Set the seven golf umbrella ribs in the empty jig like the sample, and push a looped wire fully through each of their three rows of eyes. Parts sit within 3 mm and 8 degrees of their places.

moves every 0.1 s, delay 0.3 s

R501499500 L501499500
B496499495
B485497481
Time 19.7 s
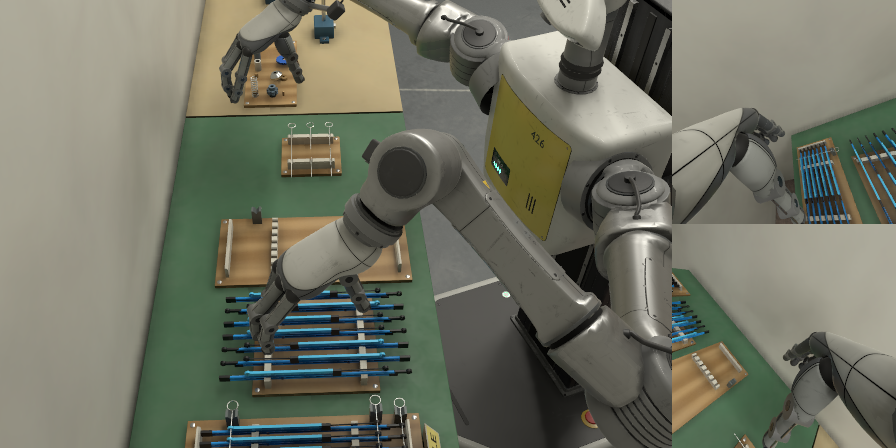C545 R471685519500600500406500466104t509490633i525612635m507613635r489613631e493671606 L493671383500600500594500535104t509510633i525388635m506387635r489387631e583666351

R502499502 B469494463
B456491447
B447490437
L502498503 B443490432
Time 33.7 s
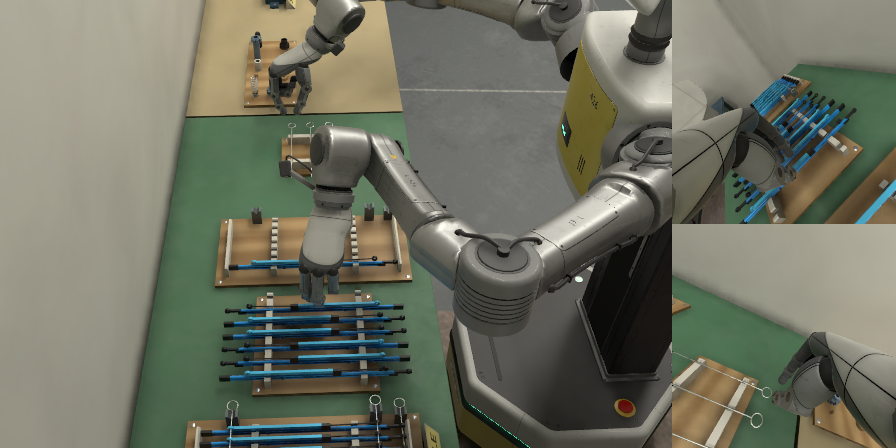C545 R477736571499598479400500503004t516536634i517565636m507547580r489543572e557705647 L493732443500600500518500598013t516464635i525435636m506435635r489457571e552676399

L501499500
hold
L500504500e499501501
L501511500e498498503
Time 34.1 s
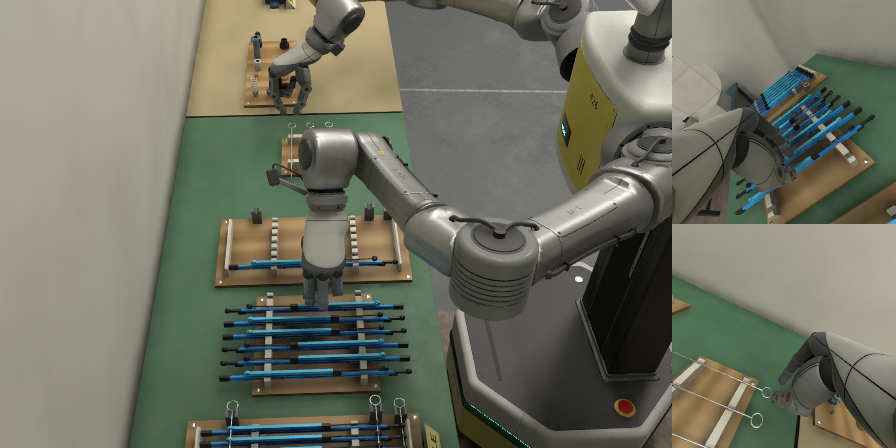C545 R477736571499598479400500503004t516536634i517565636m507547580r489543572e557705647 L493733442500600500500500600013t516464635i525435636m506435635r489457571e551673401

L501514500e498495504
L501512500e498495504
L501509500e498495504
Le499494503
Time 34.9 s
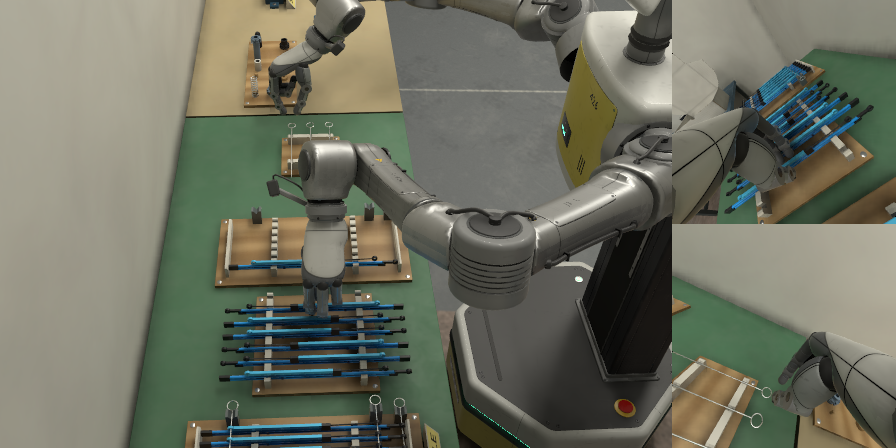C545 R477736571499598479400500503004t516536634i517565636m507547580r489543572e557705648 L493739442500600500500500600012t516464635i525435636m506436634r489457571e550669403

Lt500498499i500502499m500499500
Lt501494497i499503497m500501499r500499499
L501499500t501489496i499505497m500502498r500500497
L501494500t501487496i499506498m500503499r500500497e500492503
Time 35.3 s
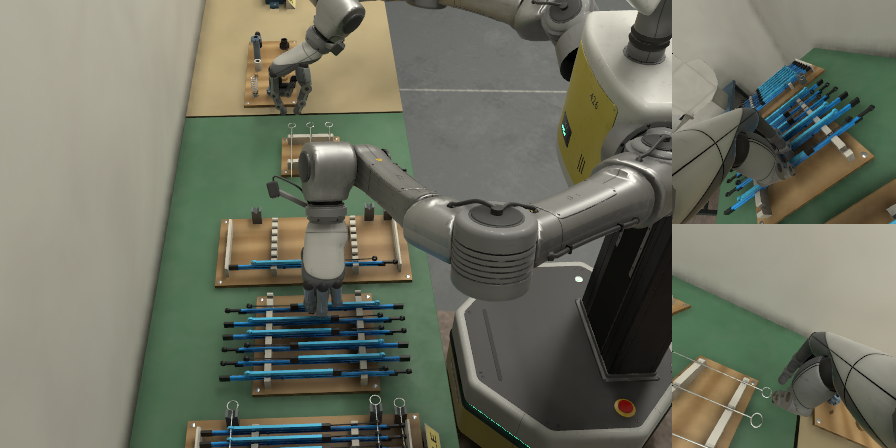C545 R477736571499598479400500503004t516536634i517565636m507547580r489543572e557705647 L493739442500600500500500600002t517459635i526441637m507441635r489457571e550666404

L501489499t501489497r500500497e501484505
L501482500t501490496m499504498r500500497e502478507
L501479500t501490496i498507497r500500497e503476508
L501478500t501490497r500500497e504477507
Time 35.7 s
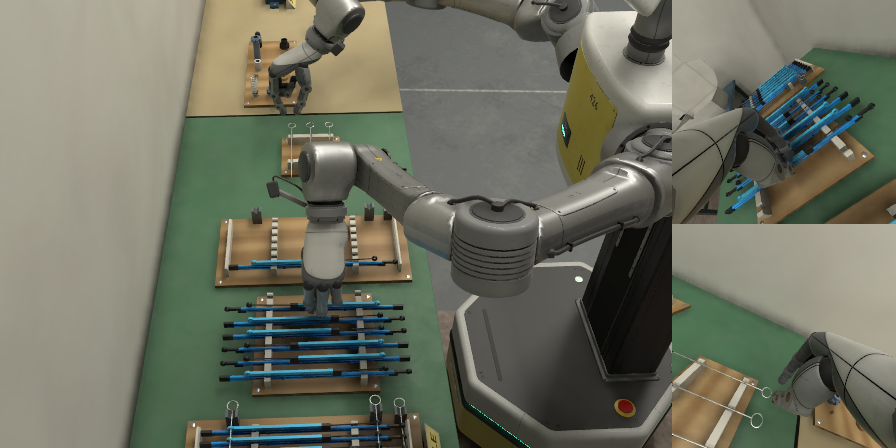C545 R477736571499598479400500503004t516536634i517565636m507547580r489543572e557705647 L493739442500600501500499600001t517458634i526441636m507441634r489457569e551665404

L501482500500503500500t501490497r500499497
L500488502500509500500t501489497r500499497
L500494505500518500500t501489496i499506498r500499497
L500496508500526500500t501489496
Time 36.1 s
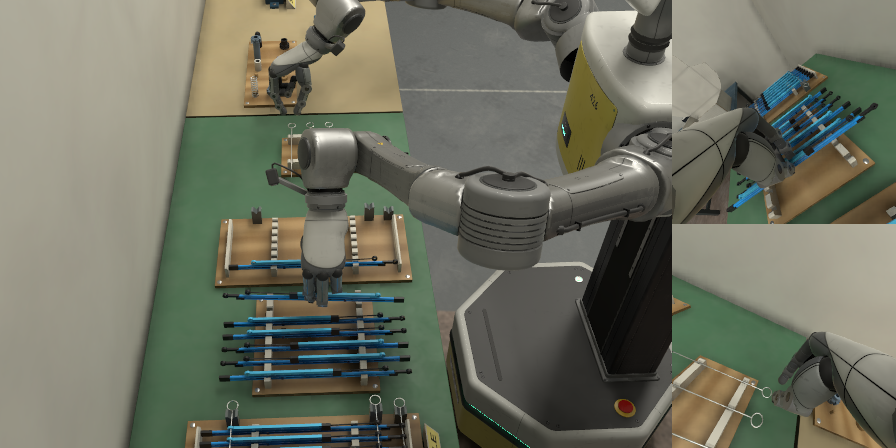C545 R477736571499598479400500503004t516536634i517565636m507547580r489543572e557705648 L493732442500600501501499600001t517458634i526441635m506441634r489457565e553655406

L500497510500532501500t501490496r500499498
L500497511500535501500t500490497
L500498512500538500500t500490497r500498499
L499499512501539500500t500490497
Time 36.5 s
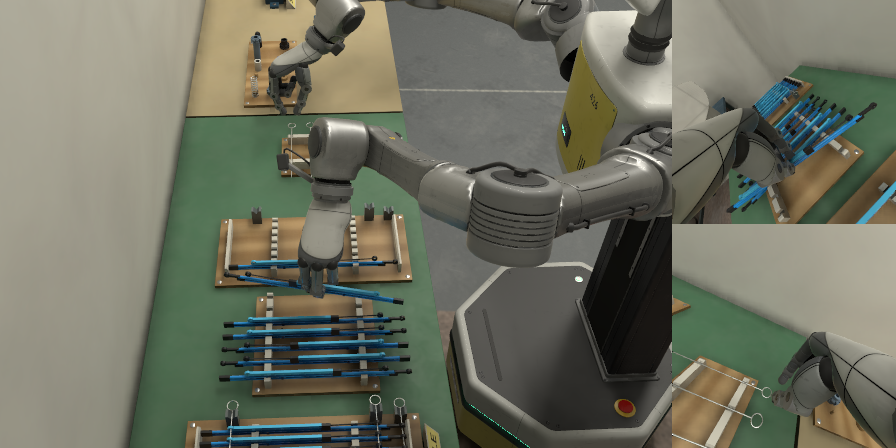C545 R477736571499598479400500503004t516536634i517565636m507547580r489543572e557705647 L492728443500600501518499598000t517458634i526441636m506441634r489455562e555653404

L499499512501539500500t500490496
L500499512501538501500t500490496
L500499512501538501500t500490497
L499499512501538501500t500490497
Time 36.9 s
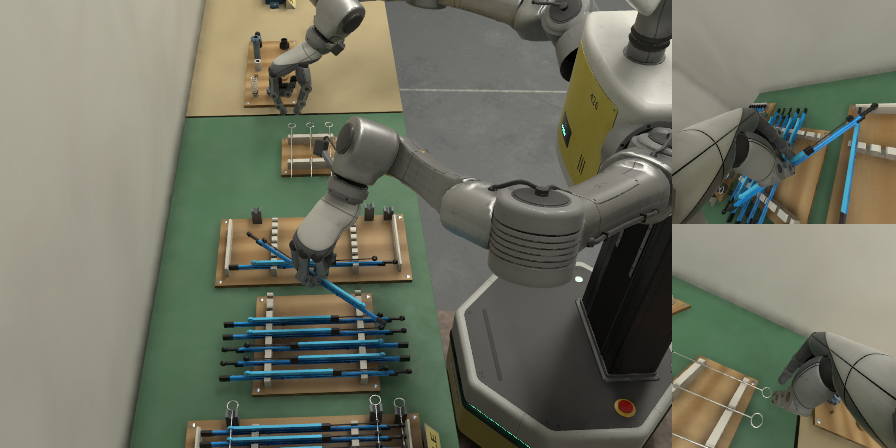C545 R477736571499598479400500503004t516536634i517565636m507547580r489543572e557705648 L492728449501600500569500573001t517458634i526441636m506441634r489453560e561655397

L499500512501539500500t500490497e516504486
L499500512501539500500t500490497e514501489
L499500512502539500500t500490497
L499500512502538501500t500490497
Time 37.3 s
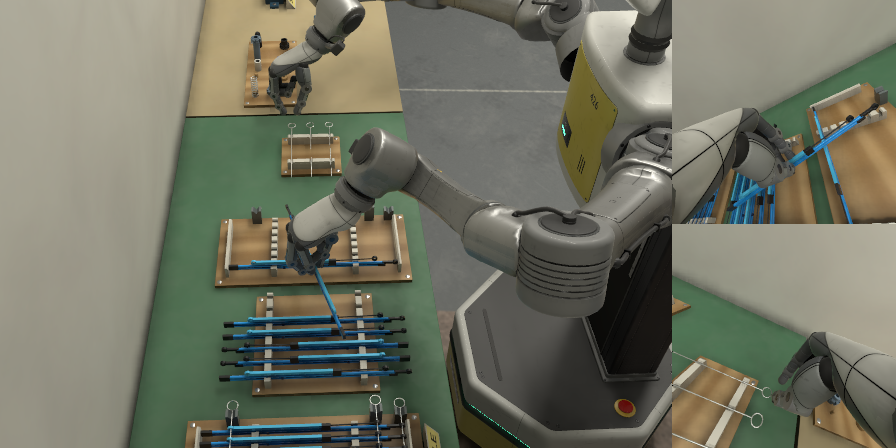C545 R477736571499598479400500503004t516536634i517565636m507547580r489543572e557705647 L491728454500600499596500527001t517458634i526441635m506441634r489453560e568658389

L499500512501538501500t500490496
L499501512501539500500t500490496
L499501512501539500500t500490497
L498501512501538500500t500490497
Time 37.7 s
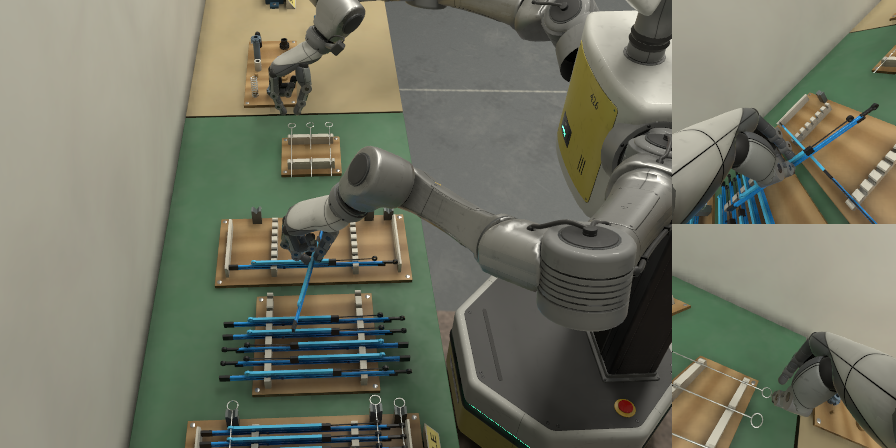C545 R477736571499598479400500503004t516536634i517565636m507547580r489543572e557705647 L491728459500600499596499473001t517458634i526441635m506441634r489453560e573658386

L498501513501538500500t500490497
L499502513501538500500t500490497
L500502513501537500500t500490497
L500503512500536500500t500490497e473521516
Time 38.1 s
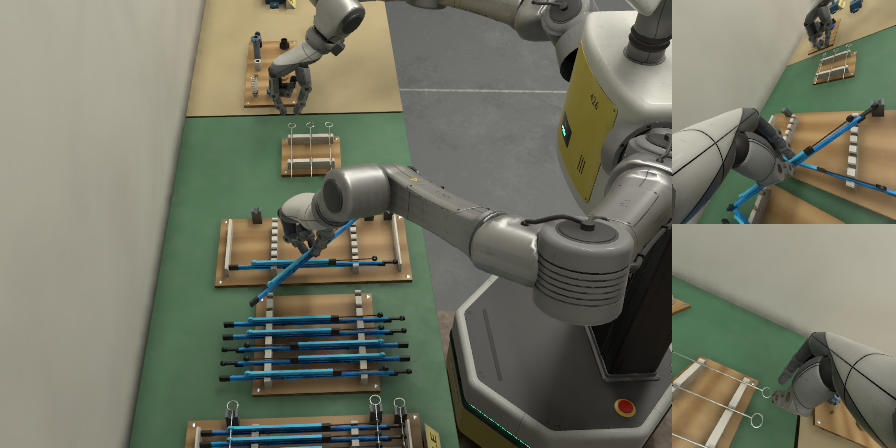C545 R477736571499598479400500503004t516536634i517565636m507547580r489543572e557705647 L490729463500600499568500427001t517458634i526441635m506441634r489453560e571657387

L500503510500530500500t500490497e475518517
L500504508500523500500t500490496e480514515
L500503504500515500500t500490496
Lt500490497
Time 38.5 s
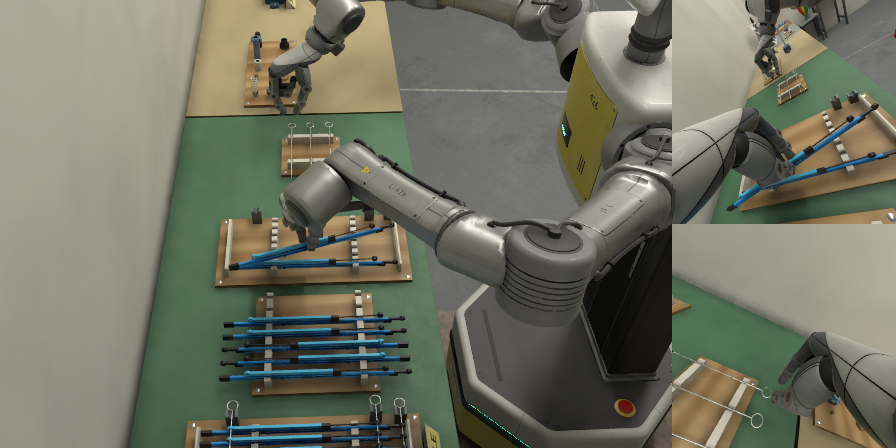C545 R477736571499598479400500503004t516536634i517565636m507547580r489543572e557705647 L489730469500600500523500403001t517458634i526441635m506441634r489453560e562664392

L501500500t500490497
Lt500490497
L501500500500500500500t500490497
Lt500490497m500505498
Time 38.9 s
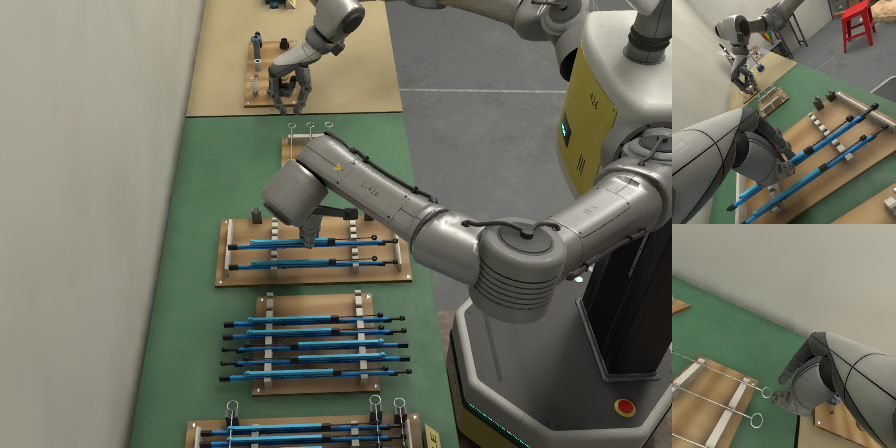C545 R477736571499598479400500503004t516536634i517565636m507547580r489543572e557705648 L489732471500600501499501400001t517458634i526441635m506441634r489453560e556668396

Lt500490497
L502502499501499501500t500490496
L503508499503497504500t500490496m500504498
L502512498503496505500t499490497
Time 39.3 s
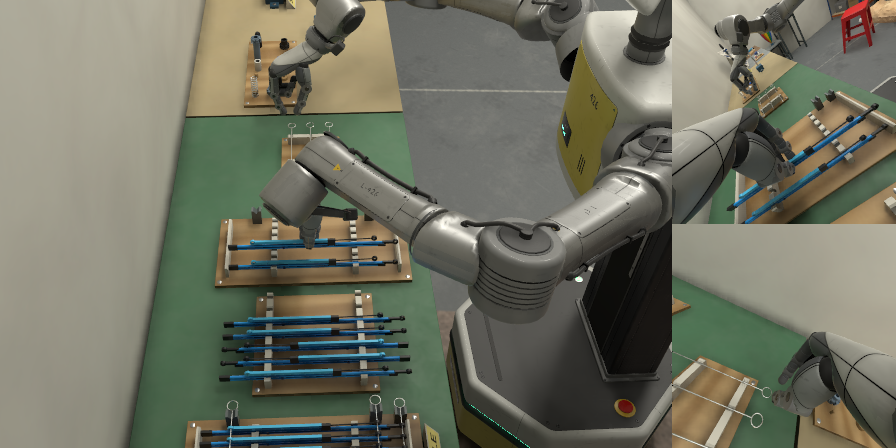C545 R477736571499598479400500503004t516536634i517565636m507547580r489543572e557705648 L489732471500600500499500400001t517458634i526441635m506441634r489453560e556668396

L502512499t499490497
L501509499501499501500t499490497
L501507500t500490496
L501504500t500490497
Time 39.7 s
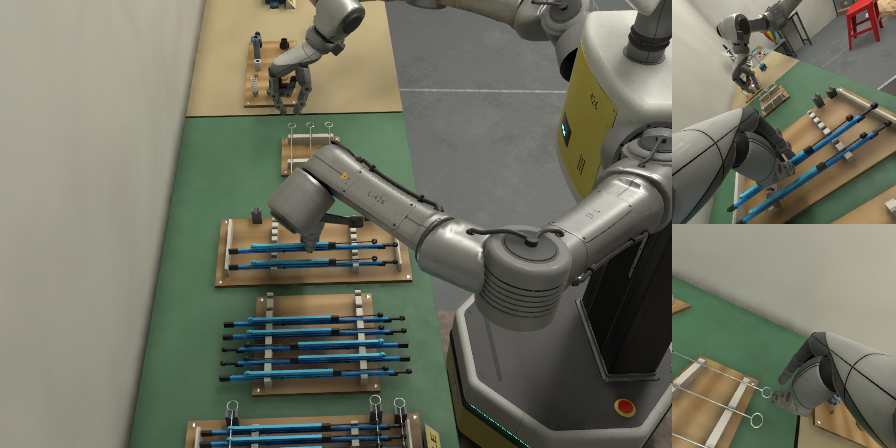C545 R477736571499598479400500503004t516536634i517565636m507547580r489543572e557705648 L489734471497600503502503400001t517458634i526441635m507441634r489453560e558669394

L501502500t499490497i498507498
L501501500t500495499i499503499m500502499
L501501500t500501500i500500499m500501500
Li500499500m500499500
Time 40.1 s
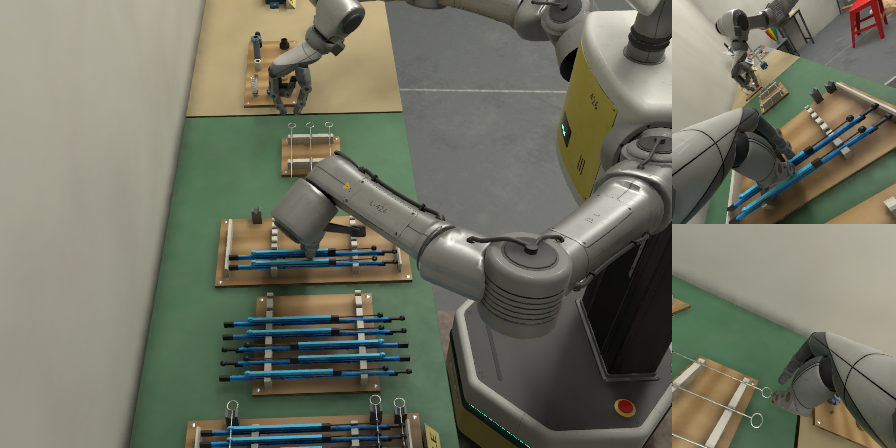C545 R477736571499598479400500503004t516536634i517565636m507547580r489543572e557705648 L489738471495600504503504400000t517458634i526441635m507441634r489453560e558671393

Lt500501500
L501500500t500502500i500499500m500499499
Lt500503500
L501499501t499506500i500496499m500497499
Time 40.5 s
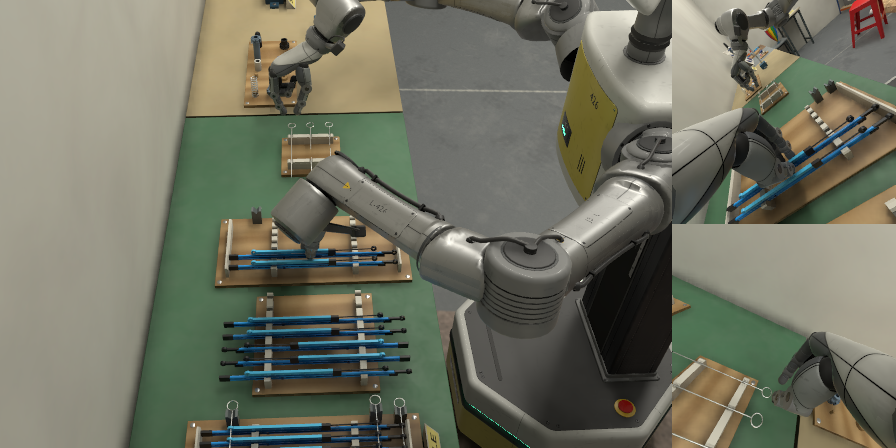C545 R477736571499598479400500503004t516536634i517565636m507547580r489543572e557705648 L489738471495600504503504400002t517458634i526440636m507440635r489453560e558671393

L501498501t499507500i500497500m500497500
L501496500
L501494500t499506501m500500501
L501491500m500501500
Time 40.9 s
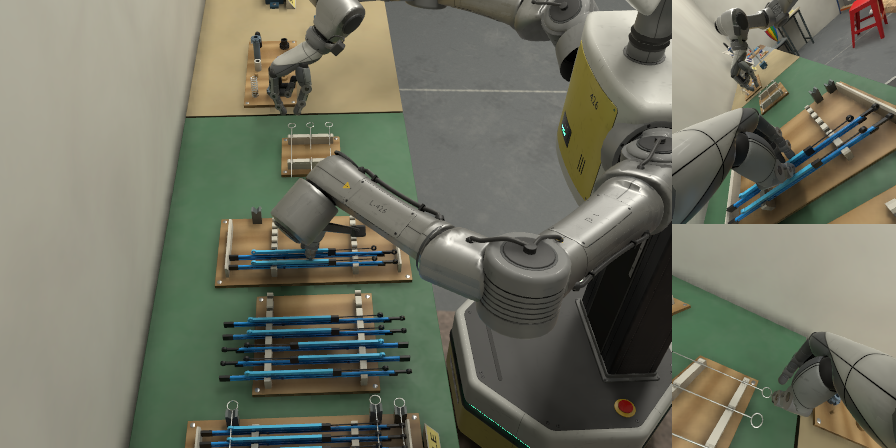C545 R477736571499598479400500503004t516536634i517565636m507547580r489543572e557705647 L489738471495600504503504400005t517459634i526438635m507438634r489453560e558671393

L501488500
L501486495t500499500i500499500r500501502
L501486488t500498500m500499501r500502506e502495499
L501488477499501499500r500503507e506495496
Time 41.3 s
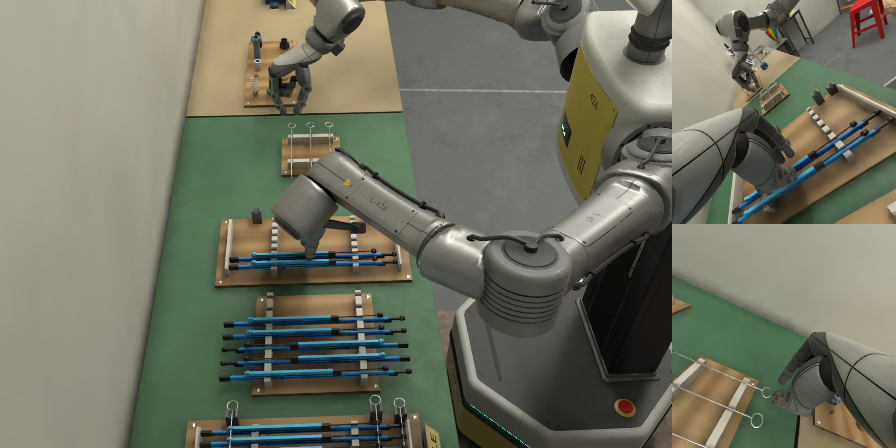C545 R477736571499598479400500503004t516536634i517565636m507547580r489543572e557705647 L489737472495600504503504400013t516466634i526436636m507436635r489453560e558670393

L502492466t500499500m500499501r500502507e509499492
L502495457499501498500m500499500r500501505e512502489
L502497452498502498500e511503490
L502499452498502498500r500500502e510504491
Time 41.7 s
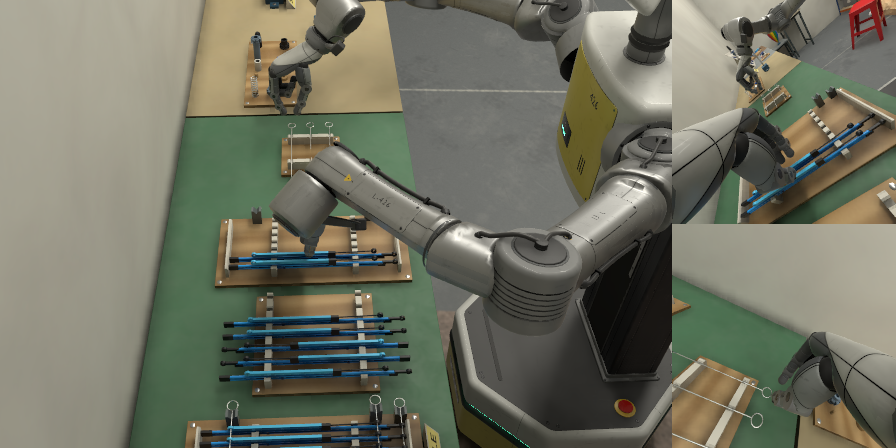C545 R477736571499598479400500503004t516536634i517565636m507547580r489543572e557705647 L489731467495600504503504400013t516465634i526435636m507436635r489455565e561668392

L502502454498501498500e507505493
L502504462499501498500e505505495
L501506470499501498500
L501506482
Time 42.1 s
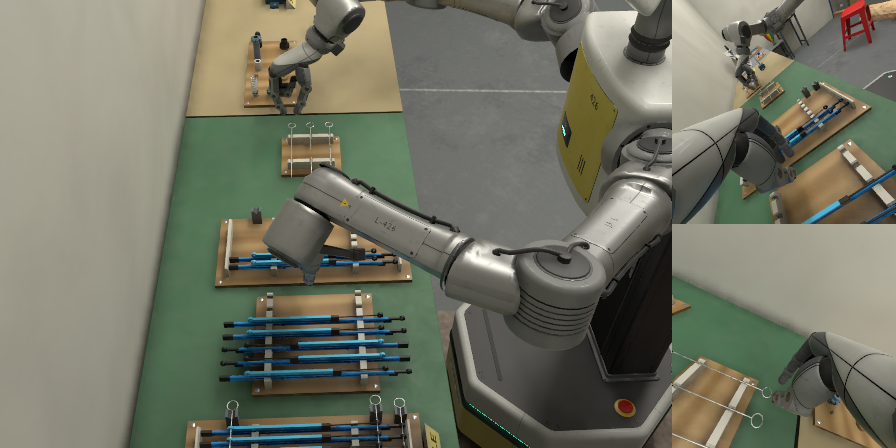C545 R477736571499598479400500503004t516536634i517565636m507547580r489543572e557705648 L490730448497600502501502400013t516464634i526435636m507435635r489456571e566668387

L501504492
L501500499499500500500
hold
hold
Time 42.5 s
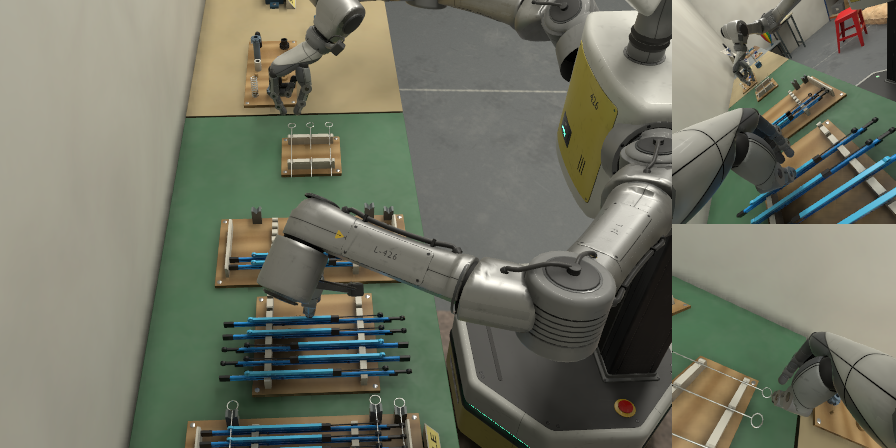C545 R477736571499598479400500504004t516536634i517565636m507547580r489543572e557705648 L490733435500600501500501400013t516464634i526435636m507435635r489456571e569670385

hold
hold
L501499501
hold
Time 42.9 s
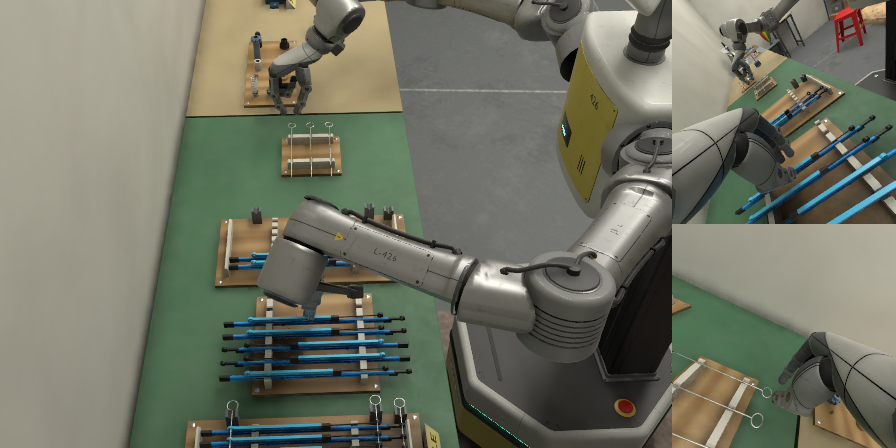C545 R477736571499598479400500503004t516536634i517565636m507547580r489543572e557705648 L490733435500600500500500400013t516464634i526435636m507435635r489456571e569670385

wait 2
L501506501
L501513502
L501515502
L501512501
L501506500499500501500
L501503499t500499500i499503500m500501500
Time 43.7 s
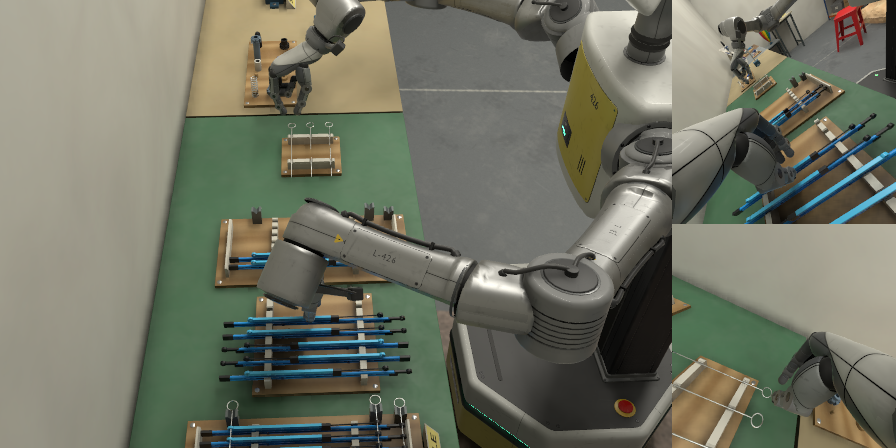C545 R477736571499598479400500503004t516536634i517565636m507547580r489543572e557705647 L490736435500600500500500400013t516464634i526435636m507435635r489456571e568672385

Lt501496500i499506500m500505500
L501501499t501496500
L501500500t501496500i500506499m500505500
Lt501496500i500506499m500505500
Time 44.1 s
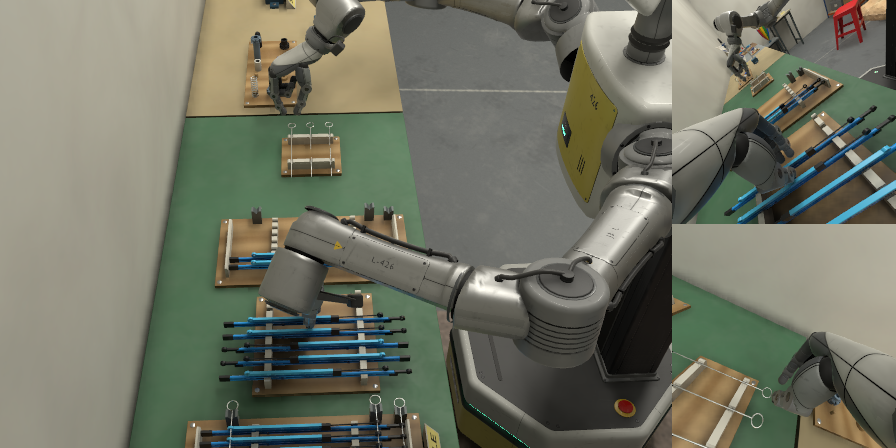C545 R477736571499598479400500503004t516536634i517565636m507547580r489543572e557705647 L490739435500600499500499400013t516464634i526436636m507435635r489456571e568673384

Lt500501500i500501500m500505500
L501498500t500498499i499502499m500500499
L501495500t501492497i499503498m499501498r500500498
L501491500t501487496i499505498m499502498r500500497
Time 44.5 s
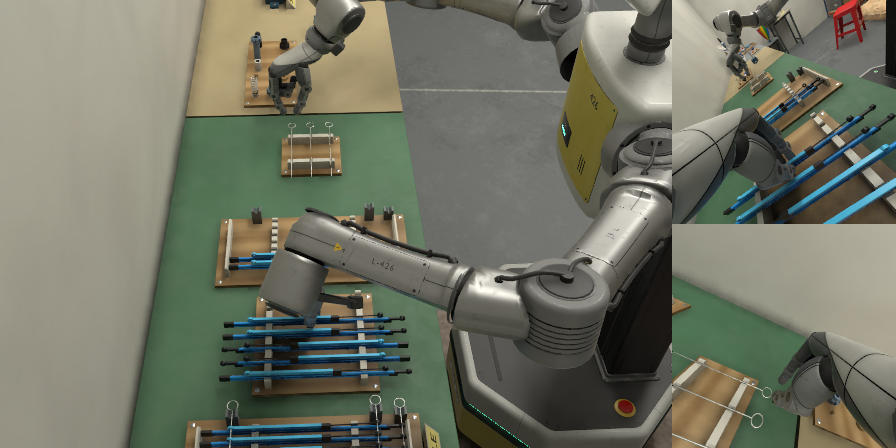C545 R477736571499598479400500503004t516536634i517565636m507547580r489543572e557705648 L490740435500600499500499400003t517460634i526442636m507441635r489456571e568673384

L501485500t501489496m499504498r500500497
L501481500t501490497i499506498r500500497e498492503
L501479500t500491497r500500497e498492503
L501480502t500491497r500500497e497491504
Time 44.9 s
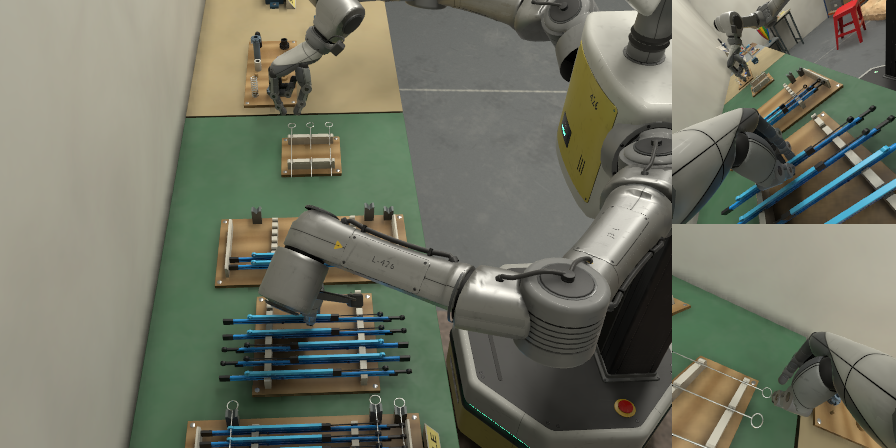C545 R477736571499598479400500503004t516536634i517565636m507547580r489543572e557705648 L490738435500600499500499400001t517459634i526442635m507442635r489456569e568673384

L501483510t500491497r500500497
L500488520t500491497r500499497
L500493533t500491497r500499497
L499496543t500491497
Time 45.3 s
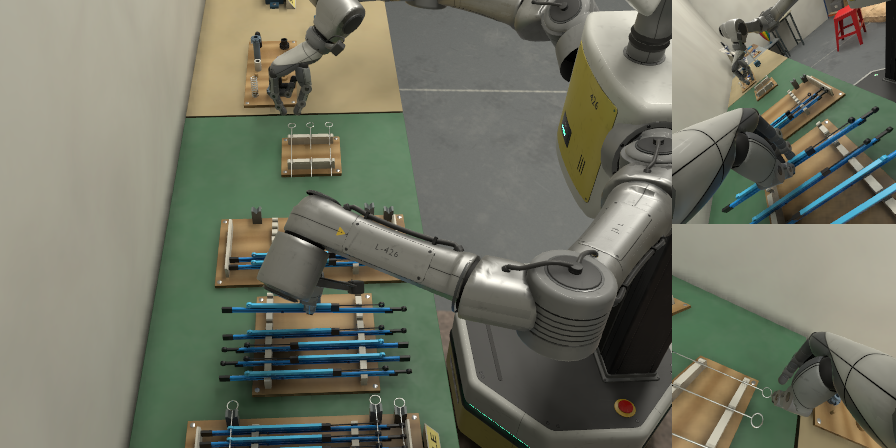C545 R477736571499598479400500503004t516536634i517565636m507547580r489543572e557705647 L490731435500600500500500400001t517459634i526442635m506442635r489456566e569669385

L499499550t500491497r500499498e480498517
L499501554501500500500t500491497e478497520
L500503552t500491497r500499499
L500506547t500491497r500499499
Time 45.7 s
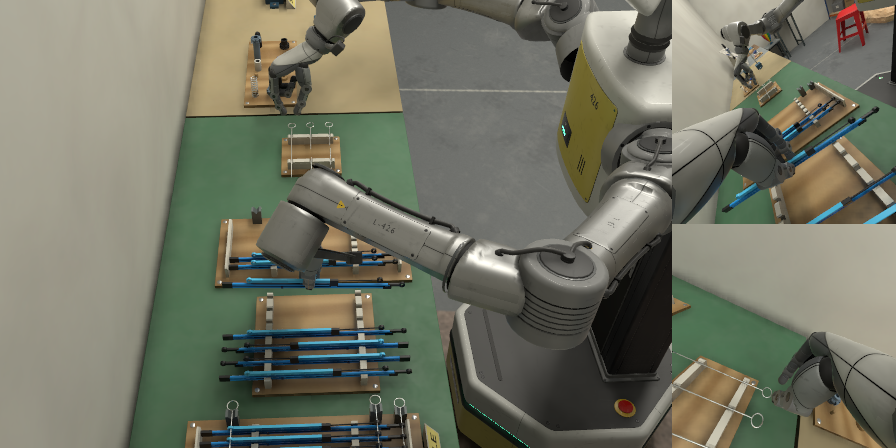C545 R477736571499598479400500504004t516536634i517565636m507547580r489543572e557705647 L490728447500600499500499400001t517459634i526442635m506442635r489455562e565667388

L500508538t500491497
L500509527t500491497
L501506515t500491497
Lt500491497
